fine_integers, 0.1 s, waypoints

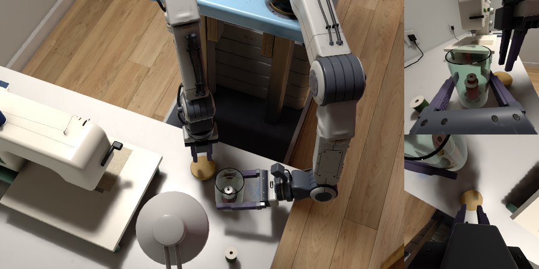R 649 90 74, 0 0 -100, 50 -87 0, 25. L 728 178 90, 33 -91 -26, -94 -34 0, 68. Camera 1147 350 1150, -45 -23 -86, -39 92 -4
64940,8996,7442,30310,8138,37,2504,72767,17761,9033,16803,-11829,12909,6804

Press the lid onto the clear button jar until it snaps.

64963,8976,7288,30320,8136,81,2504,72760,17776,9060,16810,-11846,12929,5000
